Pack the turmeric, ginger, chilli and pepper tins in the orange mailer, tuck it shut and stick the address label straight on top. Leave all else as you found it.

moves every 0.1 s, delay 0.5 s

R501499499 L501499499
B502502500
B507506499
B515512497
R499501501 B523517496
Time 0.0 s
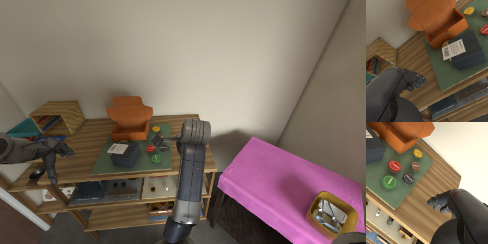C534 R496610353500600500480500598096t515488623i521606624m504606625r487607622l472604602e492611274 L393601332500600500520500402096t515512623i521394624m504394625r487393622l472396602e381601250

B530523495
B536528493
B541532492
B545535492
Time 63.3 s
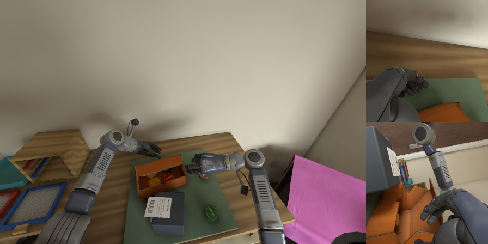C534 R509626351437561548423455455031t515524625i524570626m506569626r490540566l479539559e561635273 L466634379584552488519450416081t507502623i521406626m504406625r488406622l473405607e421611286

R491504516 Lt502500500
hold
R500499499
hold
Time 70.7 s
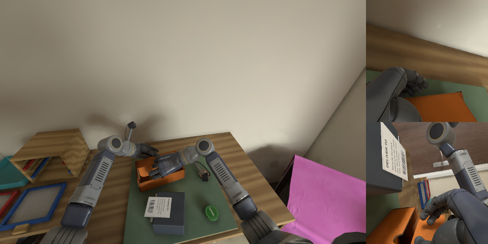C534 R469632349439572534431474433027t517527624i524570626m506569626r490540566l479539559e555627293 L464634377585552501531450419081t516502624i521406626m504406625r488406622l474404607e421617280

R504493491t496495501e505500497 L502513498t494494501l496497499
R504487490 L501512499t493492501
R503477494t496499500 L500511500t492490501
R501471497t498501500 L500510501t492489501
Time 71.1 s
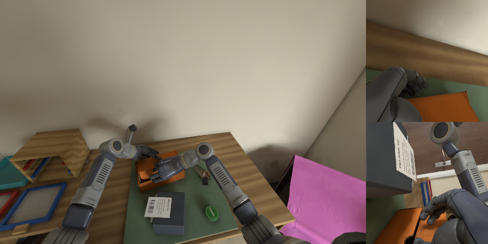C534 R470637348440572534431473433030t517525624i524570626m506569626r490540566l479539559e555629290 L464638378585552500531451419083t518504624i521406626m504406625r488406622l474406607e422618279

R500480499t501504500 L500509500t492489501l500499499
R500493499t502504500 Ll502501500
L501507498t493490501
R500499499 Lt494490500l501499500
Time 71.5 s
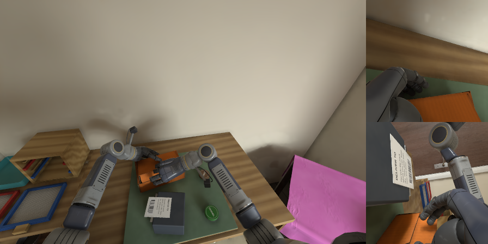C534 R471633345439572534431474433035t514520625i524570626m506569626r490540566l479539559e556630289 L464641379585553500531450419084t518505624i521406626m504406625r488406622l470403606e422618280

Lt494490500l500498499
hold
R497500507
R492500519
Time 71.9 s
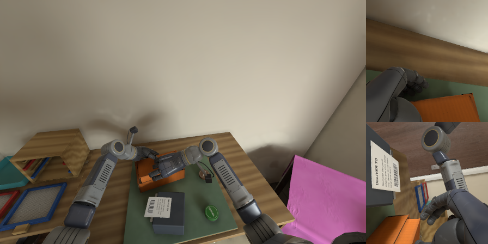C534 R471626344440572534431474433031t514523625i524570626m506569626r490540566l479539559e557628291 L463642379585553500531450419081t516503624i521406626m504406625r488406622l472406607e422617280

R491504524
R493512520
R495516512 L501504497
R498517505501500500500 L501499497
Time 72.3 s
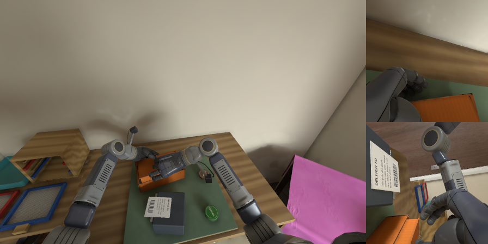C534 R471626345439572534431474433031t515524625i524570626m506569626r490540566l479539559e557628291 L463642379585553500531450419079t515501624i521406626m504406625r488406622l472405607e422617280

R500516500 L499492498
R500514498 L497483498
R500512499t502499500 L494473497t503505500
R500510499 L491465496t505507500e489491505
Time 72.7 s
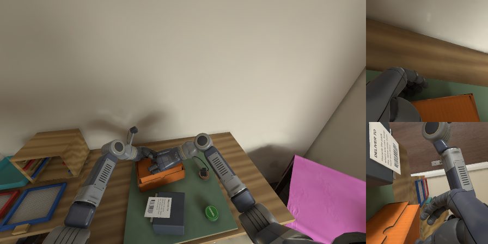C534 R468630354439572533431473433031t515524625i524570626m506569626r490540566l479539559e555624297 L463642379585553500531450419079t515500624i521406626m504406625r488406622l472405607e422617280

R500507499t503498500 L492470496t505507500
L496486497
hold
Rt504497501
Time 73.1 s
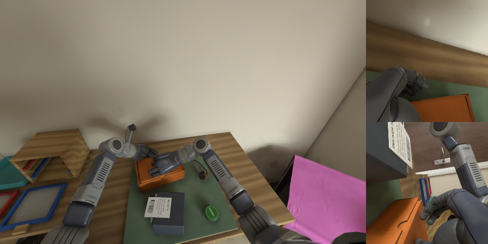C534 R467636354439572534431474432029t513525624i524570626m506569626r490540566l479539559e554625296 L463637379585552500531450419072t510493624i521406626m504406625r488406622l472405607e421617280

Rt504496501
Rt505496501
hold
Rt505495501 L500500500
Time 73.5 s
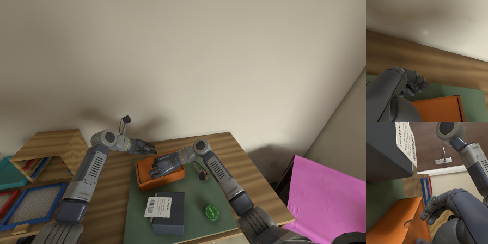C534 R467638355439572535431474432029t513526624i524570626m506569626r490540566l479539559e554626295 L460627378585552501532450419079t515500625i521406626m504406625r488406622l472405607e418614281

Rt506495501
hold
Rt506495501
hold
R501501499t504500501i500494500m500495500 L500499496499499501500t500497500i500504500m500504500r500504500l501510503
R503489500498500499500t502503501m500494500 L500498480494495503500t500489500i500511500m500512500r500512500l501519503
R506477501497501498500i500493500m500494500 L499497462488490505500t500489500i500511500m500512500r500512500
R515473505496502495500t499505500i500495500m500495500 L499496454485488507500t500489500i500511500m500512500r500512500l500511500
R524478510494504492500i500498499m500499499e511482518 L500495452484488507500t500490500i500512500m500512500r500512500l500509499
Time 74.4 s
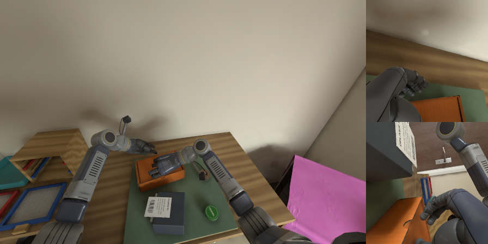C534 R467638355439571535431474432029t514525624i524570626m506569626r490540566l479539559e554626295 L460627378585552501531450419079t515500625i521406626m504406625r488406622l472405607e418614281

R532485515491505489500t500506499i500496499m500497499r500500499 L500495453484488507500t500490500i500512500m500512500r500512500l500510500
R537490518490506487500t500503500i500499500m500499500r501500500 L500497454484488507500t500490500i500513500m500512500r500512500l500504500
R538490519490506487500t500504499i500498500m500498500r500500499 L499497454484488507500t500490500i500506500m500505500r500505500l500503500e499502497
R537490518490506487500t499500500i500501500m500500501r500500501 L499496454484488507500t500491500i500506500m500505500r500505500e494498499
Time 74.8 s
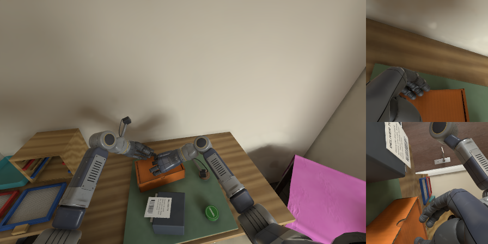C534 R469633355441573533430474433021t516527625i524564626m506564626r490540566l479539559e554624297 L460627369583556502540444427061t515492625i521416626m504416625r488416622l473421610e417617277

R534491516490506487500 L499495457485489506500t500497499i500504499m500503499e479488501
R531492515491506488500m500501500 L500495461487490505500t500497500i500502500m500503500e460474502
R531492515491506488500 L499497460486490506500t500497499i500502499e451461504
R534492517491506487500 L498498456484489506500t500492498i500504499m500501499e454454505
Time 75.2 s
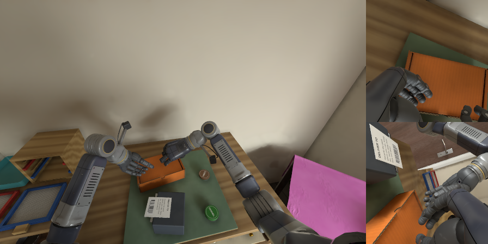C534 R482627361456585527422478441012t516533624i524560625m506561625r490540566l479539559e559616305 L459626350576565504558435451035t515480625i521430626m504430626r488430622l473432609e417621273

R537491518490506487500 L497498464487491505500t500499500i500499500m500500499e469463504
R538491519490506487500 L498499482493495503500i500498501m500499500e486481502
R529493514493504489500 L500499495m500499501
R513497506497502495500
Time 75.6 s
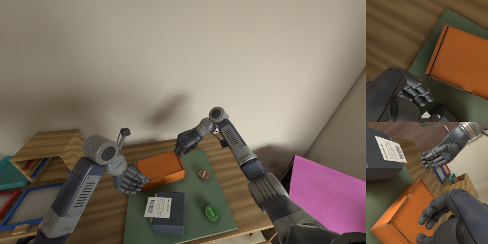C534 R497623368473595518414485451012t515533624i524560625m506561626r490540566l479539559e562605313 L459624333570571502569433474022t515473624i521436625m504435625r488435622l473433609e408616272

hold
hold
hold
hold
